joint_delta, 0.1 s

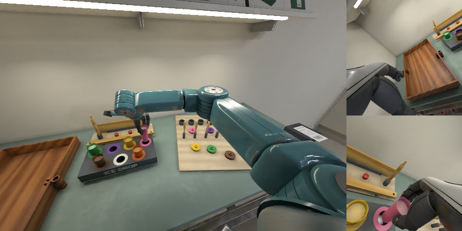R joints 102 30 -91 89 -124 102 -74, 610 -212 137, 0 0 -100, 63 -77 0, 31, tips 15 24 124, 24 70 125, 7 69 125. L joints 36 87 20 126 92 -99 35, 388 391 315, 0 0 -100, -100 0 0, 96, tips 15 12 123, 21 -106 124, 4 -106 125. Torso joints 230. Base. Head -38 33. Camera 171 -55 504, 66 -52 -54, -62 -79 0

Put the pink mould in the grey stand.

R492502492517482496521485t501513497i499494499m500492497
